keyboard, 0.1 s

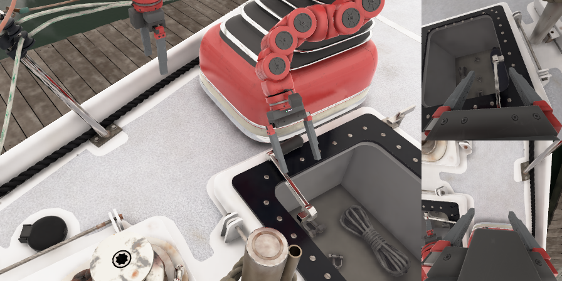R -136 508 751, 0 100 0, -50 0 86, 80. L 211 679 574, 31 74 -59, -92 7 -39, 80. Camera 877, 0 73 69, 100 1 0

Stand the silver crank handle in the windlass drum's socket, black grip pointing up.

R> f9 L> f9
